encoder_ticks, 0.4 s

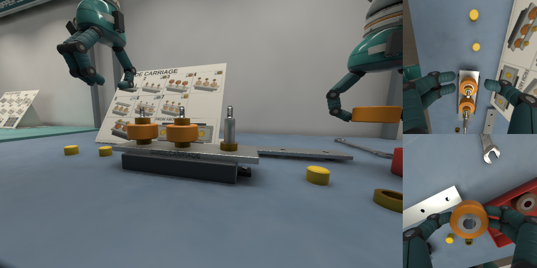R joints 114 70 -67 99 -80 99 -12, 527 -208 89, 0 -1 -100, -37 -93 0, 50, tips 0 -36 134, 12 30 130, -12 32 131. L joints 121 94 -67 117 -67 101 55, 425 290 153, 1 0 -100, 100 1 1, 46, tips 0 32 129, 12 -31 131, -12 -31 131. Torso joints 369. Base. Camera 182 25 101, 95 27 -14, 28 -96 0
3344,2843,1289,3171,1141,3170,1909,50,0,-36,134,12,30,130,-12,32,131,3422,3116,1289,3377,1290,3199,2673,46,0,32,129,12,-31,131,-12,-31,131,369,0,0,2048

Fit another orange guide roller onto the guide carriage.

3407,2728,1300,3214,1176,3192,2152,36,0,-25,131,12,24,129,-12,25,129,3421,3116,1289,3377,1291,3198,2673,46,0,32,129,12,-31,130,-12,-31,131,369,0,0,2048
